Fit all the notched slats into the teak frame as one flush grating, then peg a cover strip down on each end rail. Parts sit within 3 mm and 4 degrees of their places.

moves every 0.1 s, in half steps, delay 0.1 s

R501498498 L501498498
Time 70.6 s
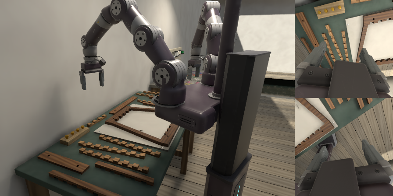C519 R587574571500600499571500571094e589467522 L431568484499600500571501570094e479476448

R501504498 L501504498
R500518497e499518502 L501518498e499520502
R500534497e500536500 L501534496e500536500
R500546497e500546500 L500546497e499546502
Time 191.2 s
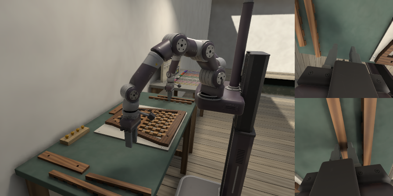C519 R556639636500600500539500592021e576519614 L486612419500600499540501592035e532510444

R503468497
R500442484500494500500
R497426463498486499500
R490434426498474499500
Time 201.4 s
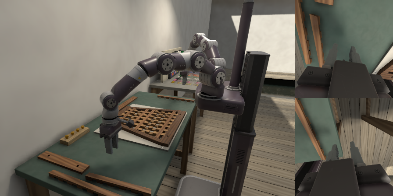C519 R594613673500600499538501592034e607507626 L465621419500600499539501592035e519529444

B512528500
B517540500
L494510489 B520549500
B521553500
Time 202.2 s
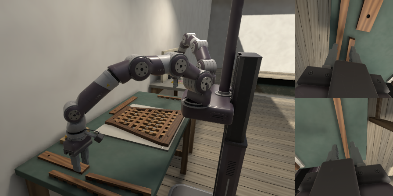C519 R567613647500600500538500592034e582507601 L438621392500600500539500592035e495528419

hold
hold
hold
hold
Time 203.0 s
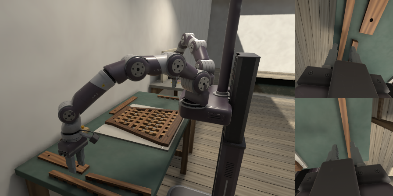C519 R565613645500600499538501592034e578507598 L436621391500600499539501592035e491529416

hold
hold
L517520493
L530544486
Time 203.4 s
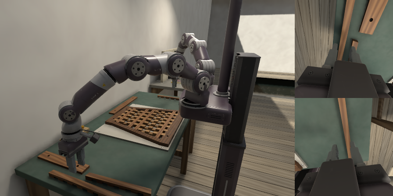C519 R566613645500600499538501592034e578507598 L437621391500600499539501592035e491529416

L536556486
L533554486
L525548490
L515538495
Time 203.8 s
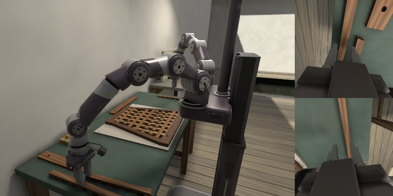C519 R566613645500600499538501592034e578507598 L444633388500600500539500592035e492533413

L507524498
L503514500
hold
hold
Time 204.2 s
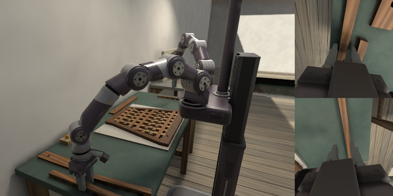C519 R566613645500600499538501592034e578507598 L444638387500600499539501592035e492537412

L501498498500500500466
hold
hold
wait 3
L503486500
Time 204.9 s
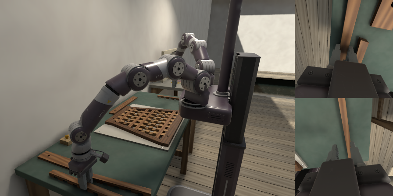C519 R566613645500600499538501592034e578507598 L444638387500600499539500592021e492537412

L503470503
L505446512500496500500
L509428529500490500500
L521432561500482500500
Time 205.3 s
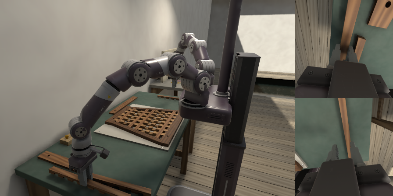C519 R566613645500600499538500592034e578507598 L445632388500600499538501592021e493531413

L532448591500472497500
L539470608501466496500
L545488613501466496500
L549498611500466497500
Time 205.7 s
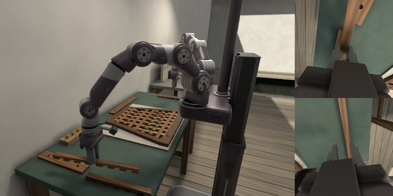C519 R566613645500600499538501592034e578507598 L452621409501600498517501599021e497513427

L552498611500464497500
L556498609500464497500
L559498609500464497500
L560498608500464497500
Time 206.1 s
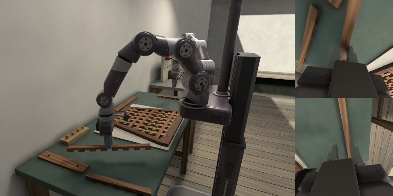C519 R566613645500600499538501592034e578507598 L463621432502600497491503600021e501506441

L562498606500466497500
L564498603500466497500
L567500603500464497500
L568500601500464497500
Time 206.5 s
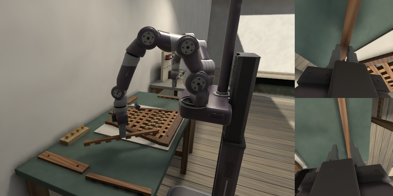C519 R566613645500600499538501592034e578507598 L474621453503600497468504595021e505503451

L570498600500464497500
L571498598500466497500
L571498598501466498500
L572500597501464498500
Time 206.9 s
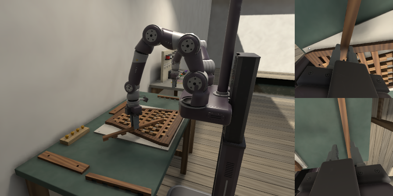C519 R566613645500600499538501592034e578507598 L489621475505600496444506583021e512501466

L575500597500464497500
L576498595498464496500
L578498594498464499500
L578500594498466499500
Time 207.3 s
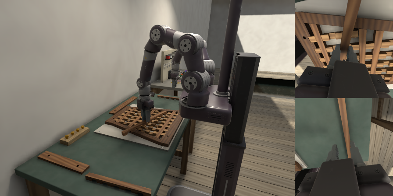C519 R566613645500600499538501592034e578507598 L505621496507600496424508565021e520500480

L577502591500466497500
L569514579500470497500
L555526561500476497500
L532526536501486498500
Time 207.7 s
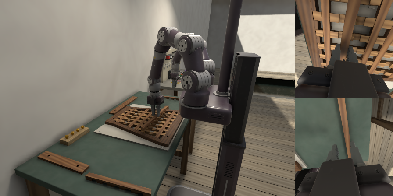C519 R566613645500600499538501592034e578507597 L522624516508600496410509543021e531504495

L512520513501494498500
L503510500
hold
hold
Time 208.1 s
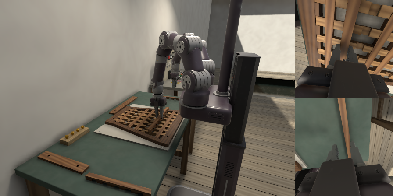C519 R566613645500600499538501592034e578507597 L524628519509600497408510539021e531507497

hold
L505500494
L508502488
L506510490
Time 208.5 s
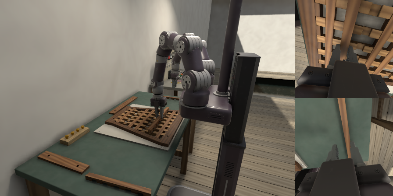C519 R566613645500600499538501592034e578507597 L525628519509600497408510539021e532507497

L504520495
L503516500
L503506503
L503500503
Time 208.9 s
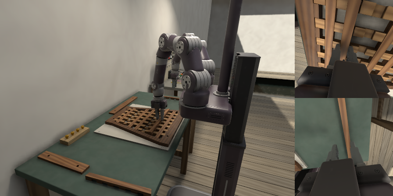C519 R566613645500600499538501592034e578507597 L526631518509600496408510539021e531509498

L503500503
L502504501
L500508497
L500510497
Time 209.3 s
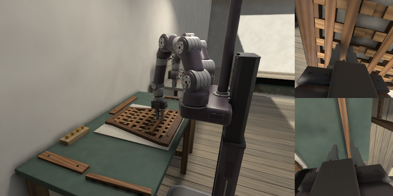C519 R566613645500600499538501592034e578507597 L526632519509600496408510539021e531510499

L498508499
L494504500
L490504502500500503500
L496504499504500514500
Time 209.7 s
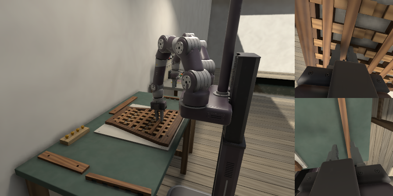C519 R566613645500600499538501592034e578507597 L525634519509600497408510539021e530511499

L501504498509500521500
L503502500507500514500
hold
hold
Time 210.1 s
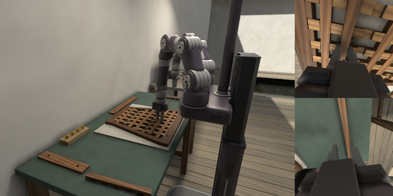C519 R566613645500600499538501592034e578507597 L525634519499600501408499539021e533511500

hold
L501500498502500501510
L501500498500500500507
L501500498500500500500
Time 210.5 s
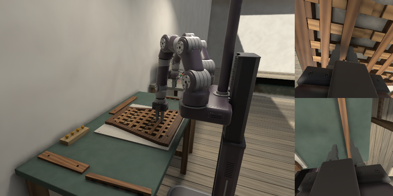C519 R566613645500600499538501592034e578507598 L525634519499600501408499539032e533510500

hold
hold
hold
R500514506 L500490497
R498530514500502500500 L498476496
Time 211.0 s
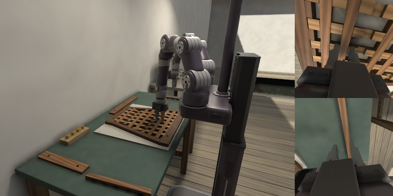C519 R566613645500600499538501592034e578507597 L525634519499600501408499539028e533511500

R498536517 L488456487500506500500
R500532516 L474440472500512500506
R499518507 L454432452500520500500
R500504500 L439432436500528500500
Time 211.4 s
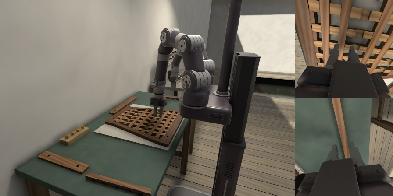C519 R565621649500600499539501592034e577514602 L521624515499600501411499545028e533503495

R501498496 L429440426500530500500
L429454423497530500500
L431474421497532500500
L432490423499532502500
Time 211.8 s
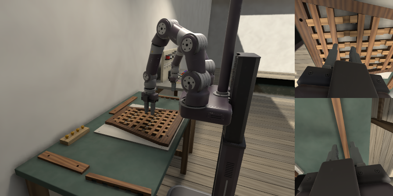C519 R565621649500600499539501592034e577515602 L504612498500600502425499566034e525492477

L433498421499532502500
L434500417497532500500
L437500414497532500500
L439500415497532503500
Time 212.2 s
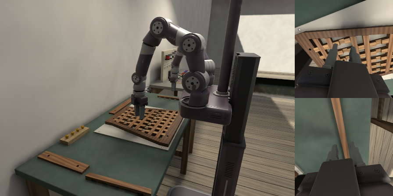C519 R565621649500600499539501592034e577515602 L491612484500600501440499580034e519493469

L441500412497532503500
L444500412499532502500
L447500409499532502500
L451500407499532502500
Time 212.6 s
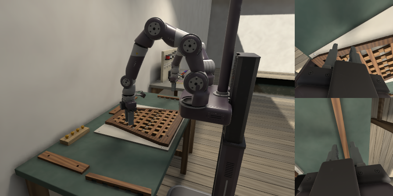C519 R565621649500600499539501592034e577515602 L477612463500600501463499593034e511495456

L456498404499532502500
L463500402499532502500
L471500399497532500500
L477500398497532500500
